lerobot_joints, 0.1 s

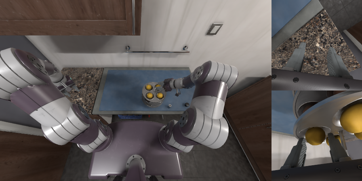R joints 24 3 56 93 72 47 -141, 442 -186 1049, 39 59 -70, -84 55 -1, 50. L joints 41 8 15 108 0 45 0, 333 427 1133, 6 5 -100, -67 74 0, 50. Torso joints 793. Base. Head 0 57. Camera 11 1 1655, 54 0 -84, 0 -100 0
{"right_j1.pos": 23.8, "right_j2.pos": 2.7, "right_j3.pos": 55.6, "right_j4.pos": 93.2, "right_j5.pos": 72.0, "right_j6.pos": 47.3, "right_j7.pos": -140.9, "right_grip.pos": 53, "left_j1.pos": 41.3, "left_j2.pos": 7.6, "left_j3.pos": 15.1, "left_j4.pos": 108.0, "left_j5.pos": 0.3, "left_j6.pos": 44.5, "left_j7.pos": 0.4, "left_grip.pos": 53, "t1.pos": 792.6, "forward.pos": 0.0, "left.pos": 0.0, "turn_left.pos": 0.0, "pan.pos": 0.1, "tilt.pos": 57.4}

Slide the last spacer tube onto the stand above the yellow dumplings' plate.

{"right_j1.pos": 24.5, "right_j2.pos": 0.7, "right_j3.pos": 53.8, "right_j4.pos": 94.8, "right_j5.pos": 69.7, "right_j6.pos": 48.3, "right_j7.pos": -138.5, "right_grip.pos": 53, "left_j1.pos": 41.4, "left_j2.pos": 7.5, "left_j3.pos": 15.1, "left_j4.pos": 108.0, "left_j5.pos": 0.3, "left_j6.pos": 44.5, "left_j7.pos": 0.3, "left_grip.pos": 53, "t1.pos": 792.6, "forward.pos": 0.0, "left.pos": 0.0, "turn_left.pos": 0.0, "pan.pos": 0.3, "tilt.pos": 57.4}
